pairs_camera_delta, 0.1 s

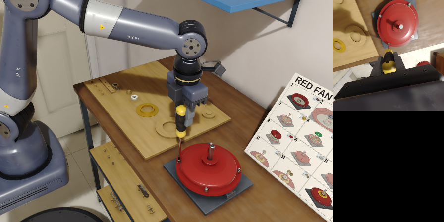R 47 17 784, -3 78 62, 55 53 -64, 31. Base. Camera 715, 3 -78 -62

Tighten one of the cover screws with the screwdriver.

position x=+1 y=+3 z=+0 rotation rx=-1.0 ry=+23.6 rz=+19.4 grip=-10 | base forward=+0 left=+0 turn_left=+0.0
